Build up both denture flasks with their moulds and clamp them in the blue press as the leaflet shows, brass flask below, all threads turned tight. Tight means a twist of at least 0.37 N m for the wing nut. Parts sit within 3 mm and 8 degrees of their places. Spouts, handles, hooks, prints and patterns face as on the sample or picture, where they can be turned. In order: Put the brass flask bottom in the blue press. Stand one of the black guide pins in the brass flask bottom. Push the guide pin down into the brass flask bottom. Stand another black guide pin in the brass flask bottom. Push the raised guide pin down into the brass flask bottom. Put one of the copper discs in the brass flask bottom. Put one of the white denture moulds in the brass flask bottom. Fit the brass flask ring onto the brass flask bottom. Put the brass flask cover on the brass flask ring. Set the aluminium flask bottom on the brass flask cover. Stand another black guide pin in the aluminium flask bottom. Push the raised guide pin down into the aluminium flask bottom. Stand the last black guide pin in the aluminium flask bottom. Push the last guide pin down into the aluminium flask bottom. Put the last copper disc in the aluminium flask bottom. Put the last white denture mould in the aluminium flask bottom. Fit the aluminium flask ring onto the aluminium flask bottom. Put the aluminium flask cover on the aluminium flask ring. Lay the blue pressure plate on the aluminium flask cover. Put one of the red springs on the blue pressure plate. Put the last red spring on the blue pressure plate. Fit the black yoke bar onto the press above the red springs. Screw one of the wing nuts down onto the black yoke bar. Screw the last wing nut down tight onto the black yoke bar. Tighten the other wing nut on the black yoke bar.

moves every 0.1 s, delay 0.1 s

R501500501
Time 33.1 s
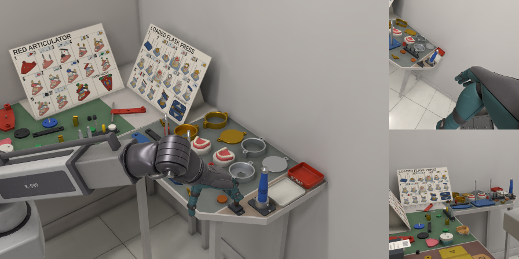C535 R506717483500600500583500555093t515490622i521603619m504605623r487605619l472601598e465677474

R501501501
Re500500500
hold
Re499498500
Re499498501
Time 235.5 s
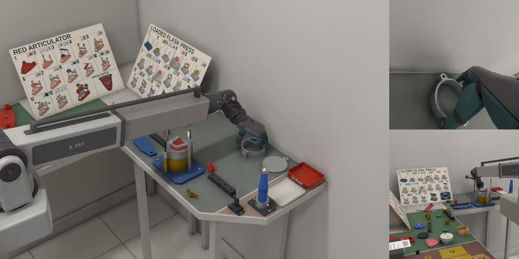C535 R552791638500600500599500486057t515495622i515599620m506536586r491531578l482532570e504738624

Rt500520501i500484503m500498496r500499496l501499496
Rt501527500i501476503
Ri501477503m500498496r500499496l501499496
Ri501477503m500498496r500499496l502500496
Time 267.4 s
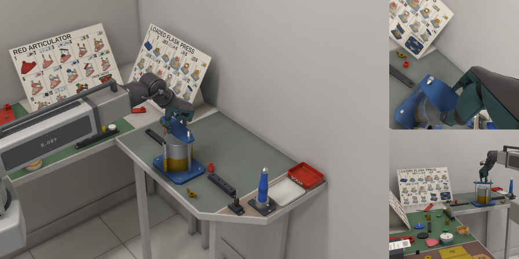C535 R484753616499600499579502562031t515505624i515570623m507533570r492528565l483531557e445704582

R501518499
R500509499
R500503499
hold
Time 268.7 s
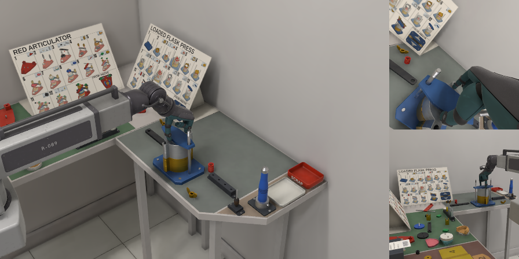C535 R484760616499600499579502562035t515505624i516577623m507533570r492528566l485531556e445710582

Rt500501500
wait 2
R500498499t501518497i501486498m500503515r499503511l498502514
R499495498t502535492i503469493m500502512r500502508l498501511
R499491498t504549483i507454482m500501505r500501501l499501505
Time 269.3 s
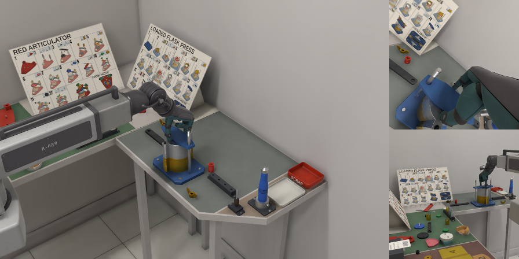C535 R484760616499600499579502562031t515507623i516574623m507533573r492529569l484530559e445710582

R501485499t505551480i509449477m500499496r500499496l501500497
R506482498500497500500t505547480r500499496
R512479496501493500500t505547479m500499496r500499496l501500496
R520473493500488500500t504544479i509452477m500499496r500499496l501500496
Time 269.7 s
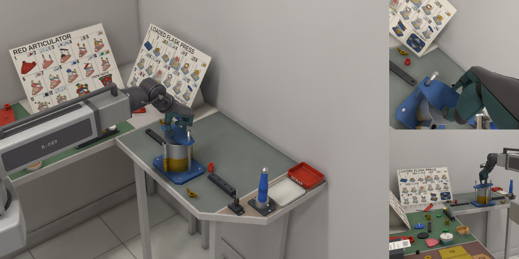C535 R484756616499600499578502563018t517519622i516570623m507534577r492529571l483531562e445706581

R525468493500484500500t498485506i497522505m499503509r500501503l499502509
R529465493501482500500m499503509
R531464493501481500500m500503509r500501504
R531467493501481500500m500501503r499501503l500500504
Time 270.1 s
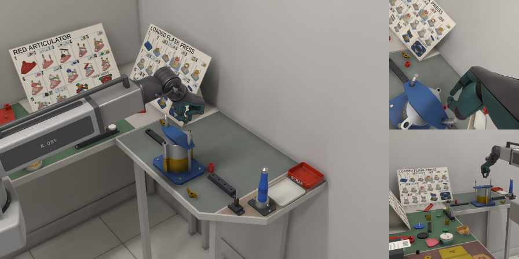C535 R493743613499600499563501578001t516532620i516562621m506535582r492530573l482532567e458696577

R530472493501481500500t500497501m500500502r499501503l500500502
R530486493501481500500m500500502
R528504493501482500500
R520528495500488500500r500500501
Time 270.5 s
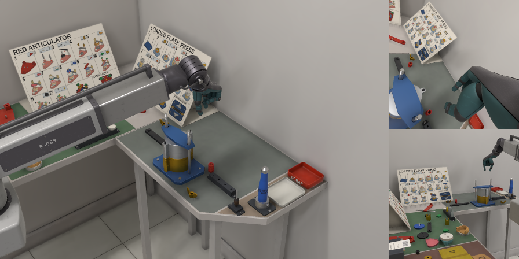C535 R506732610500600500539500592014t515525622i515570622m506536586r491531577l481532570e477686573

R511547498500494500500
R504555500
R501556500500499500500
R500556500
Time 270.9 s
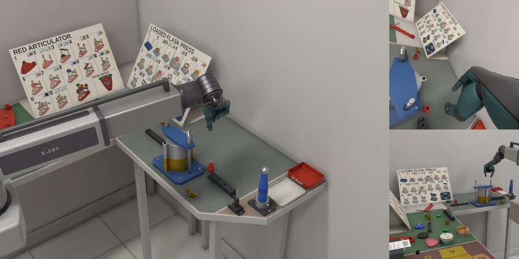C535 R511749609499600501527500596014t515524622i515570622m507536587r491531578l481532570e485701571

R500557500
R499554500
R499549500
R500538500
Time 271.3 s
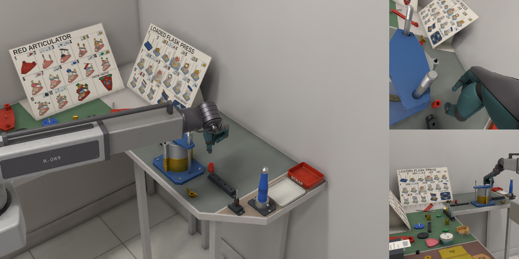C535 R511772609499600501527500596014t515524622i515570622m507536587r491531578l481532570e485721571

R500526500
R500514500
hold
hold
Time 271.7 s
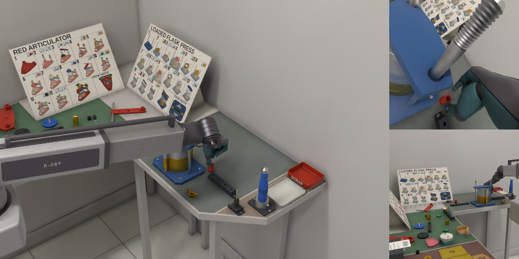C535 R511784609499600500527500596014t515524622i515570622m507536587r491531578l481532570e485731572

hold
R501505500
R501510500501500500500
R501513500
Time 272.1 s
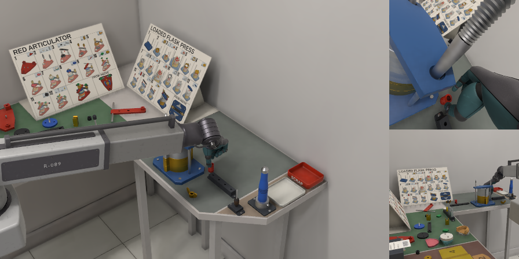C535 R511786609500600501527500596014t515524622i515570622m507536587r491531578l481532570e485732572

R501511499
R501507499
hold
R500500500
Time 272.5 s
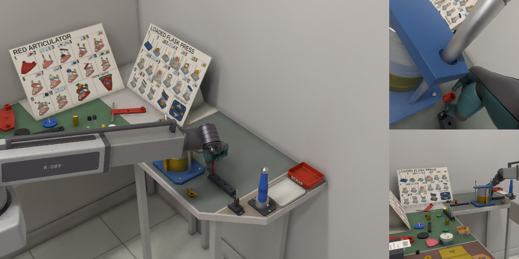C535 R511790609500600501527499596014t515524622i515570622m507536587r491531578l481532570e485736571

hold
Rt500503500i500503501
Rt500506500i500500501
Rt500509500i500495500
Rt500505500i500492499
Rt500505500i501493499
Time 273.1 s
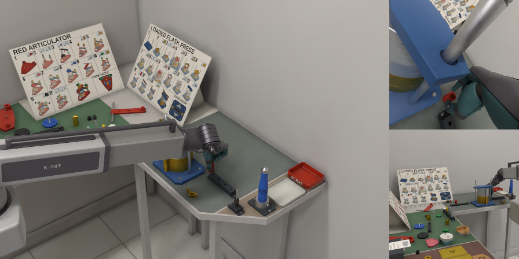C535 R511789609500600501527499596009t515530622i515570623m506536587r491531578l481532570e485736571

Rt500504500
Rt500503499i500499500m500500499r500500499l501500500
Rt501507497i500495499m500499497r500499497l501500498
Rt501511495i501490498m500498496r500499496l502499496
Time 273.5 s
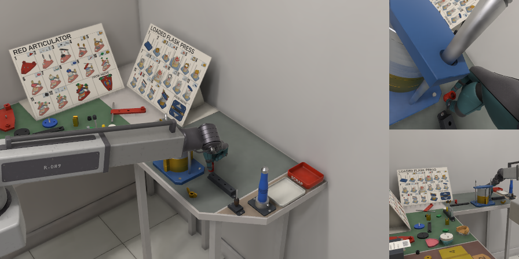C535 R511789609500600501527499596003t515533623i516566623m507536587r491531578l481532570e485736571

Ri501489498m500498496r500499496
R501498500m500498496r500499496l502500496
R501489500i502489498m500498496r500499496l502500496
R500477499500501500500m500499496r500499496l501500496
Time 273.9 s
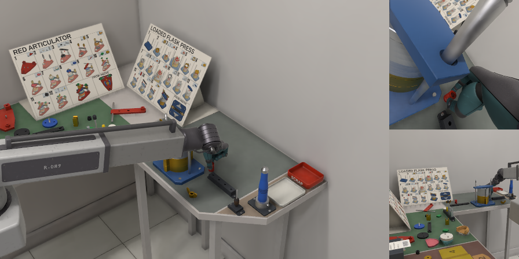C535 R511789609500600501527499596000t515535621i515565623m507534582r491530574l483531566e485736571

R498462498500503500500t502510497m500499496r500499496l501499496
R496450498500505500500m500499496r500499496l500499496
R493443497500508500500m500499496r500499496l500500496
R490442495500511500500m500499496r500499496
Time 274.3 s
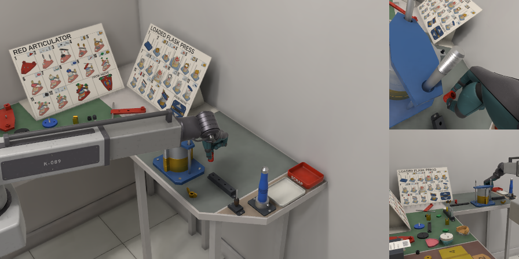C535 R510775609500600501531499595000t515534621i516564623m507532577r492529570l483530560e483723571

R486444493500514501500m500499496r500500496
R483445492500517501500
R481445491500519500500m500500497r500500497l501500499
R481447491500520500500
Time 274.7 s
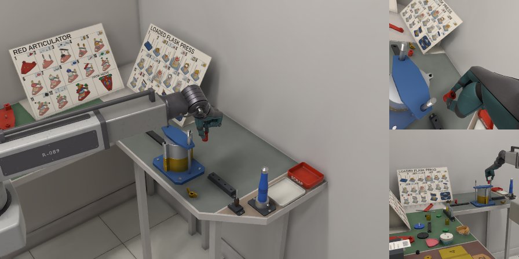C535 R505751606500600501549499587000t515534621i516564623m507531573r492528566l483531557e472703569

R481450491500520500500
R482458492500519500500
R484482493500517501500
R488509495500514501500
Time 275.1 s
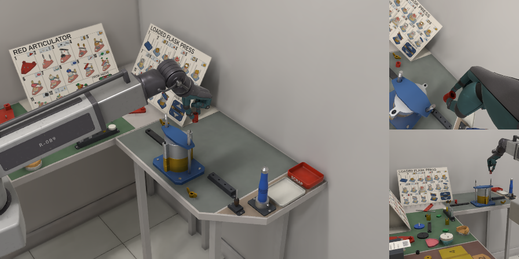C535 R496730602500600502572498570000t515534621i516564623m507532571r492528565l483531556e457686568

R493523497500508500500
R498523499
R501515500
hold
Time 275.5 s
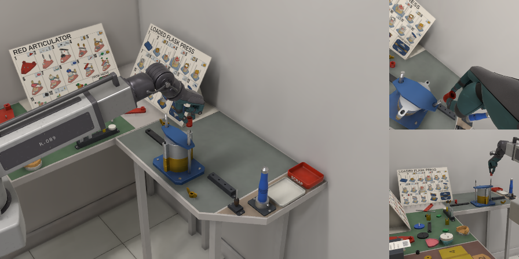C535 R492736601500600502580499560000t515534621i516564623m507532571r492528565l483531556e451691569

Rt503510497i501490498m500501499r500501498l500500501
hold
R500500500
R498501500501500499500
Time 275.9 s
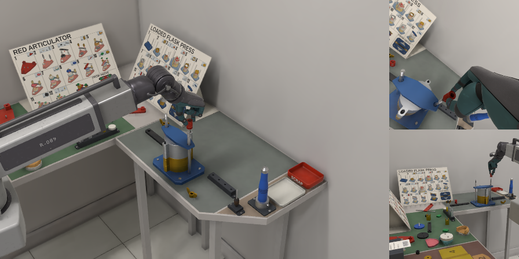C535 R493738601500600502580499560000t516534622i516564623m507532570r492528564l483531556e451692569

R497502500503500498500
R498503499
R500504499
R501505500
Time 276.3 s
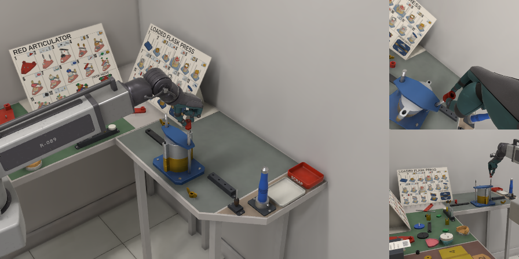C535 R491738601502600504580496560000t516534622i516564623m507533570r492529564l483531556e449693567

R501506500
R501506500
R501506500
R501505500
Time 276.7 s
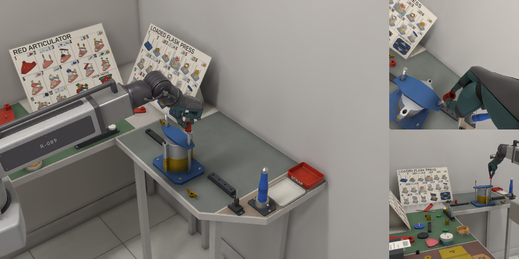C535 R491741601502600504580496560000t516534622i516564623m507533570r492529564l483531556e449695567

R501504500
R501503500
hold
hold
